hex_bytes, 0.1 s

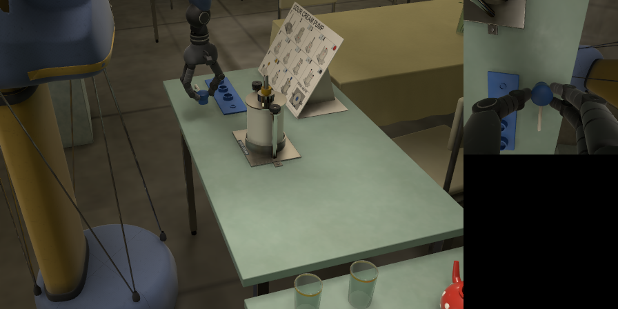R -119 780 1572, 0 100 1, -94 0 -33, 31, tips 0 -28 176, 15 26 178, -15 27 178. Base. Camera 876, -2 55 84, 100 3 0

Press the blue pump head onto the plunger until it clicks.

8CD7CB7398007FE6B2E46800800800800800800800800800800800800
